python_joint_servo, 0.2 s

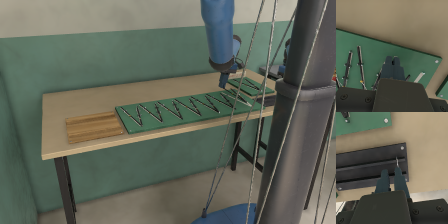R joints 33 -9 120 0 -111 -34, 326 -373 40, 0 0 -100, 2 -100 0, 13. L joints -42 31 66 -9 -103 42, 490 -104 42, 3 17 -98, 4 -98 -17, 3. Torso joints 697. Base. Camera -701 674 547, 84 -33 -43, -37 -93 0
right.servo_j([0.571, -0.153, 2.089, 0.006, -1.935, -0.589])
right.gripper.move(0.013)
left.servo_j([-0.726, 0.542, 1.159, -0.154, -1.790, 0.732])
left.gripper.move(0.003)
torso.move(0.697)
base.move(0.000, 0.000, 0.000)

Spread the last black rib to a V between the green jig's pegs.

right.servo_j([0.603, -0.144, 2.071, 0.002, -1.924, -0.606])
left.servo_j([-0.760, 0.605, 1.044, -0.150, -1.742, 0.765])
left.gripper.move(0.000)
